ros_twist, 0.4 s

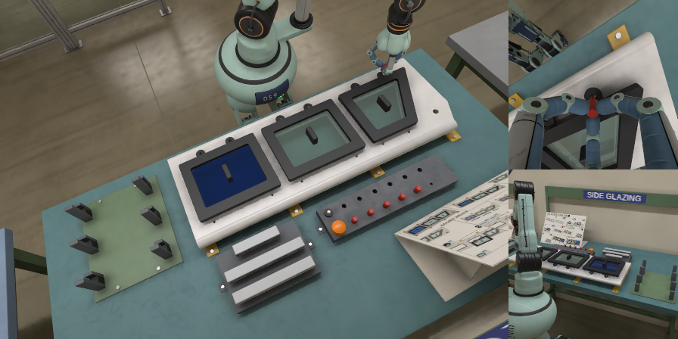R 266 300 91, 0 0 -100, 88 48 0, 10, tips 0 -14 132, 11 6 132, -11 6 132. Base. Camera 809 -328 866, -46 11 -88, 43 90 -11

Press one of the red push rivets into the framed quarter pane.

twist: {linear: {x: 0.000, y: 0.000, z: -0.019}, angular: {x: 0.00, y: 0.00, z: 0.00}}
gripper: {position: 0.000}
thumb: {thumb_x: 0.000, thumb_y: 0.000, thumb_z: 0.000}
index: {index_x: -0.002, index_y: -0.003, index_z: 0.000}
middle: {middle_x: 0.003, middle_y: -0.002, middle_z: 0.000}
cmd_vel: {linear: {x: 0.000, y: 0.000}, angular: {z: 0.000}}
